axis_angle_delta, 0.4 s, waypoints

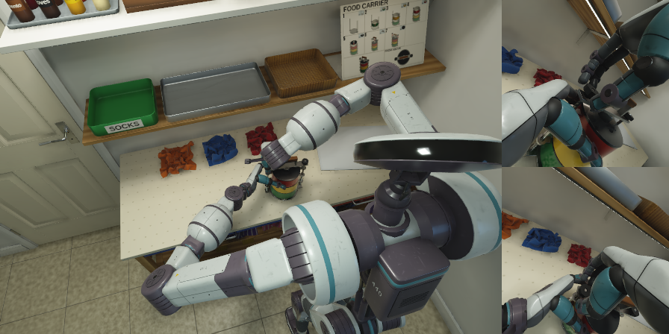R 531 146 1020, -1 -1 -100, 96 -28 0, 41, tips 22 27 153, 34 89 155, 9 89 155. L 526 90 936, -13 -96 -26, -99 13 0, 116, tips 21 11 153, 29 -126 155, 6 -125 155. Base. Camera -160 389 2036, 56 -14 -81, -27 -96 -2

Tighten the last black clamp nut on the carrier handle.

right position: 0.0 -0.1 0.0; rotation: 0.02 0.01 1.00 47.4; gripper: 4.1; thumb: 0.0 0.0 0.0; index: 0.0 0.0 0.0; middle: 0.0 0.0 0.0
left position: 0.0 0.0 -0.1; gripper: 10.1; thumb: -0.2 -2.6 0.5; index: 0.0 0.9 0.3; middle: 0.0 1.3 0.1
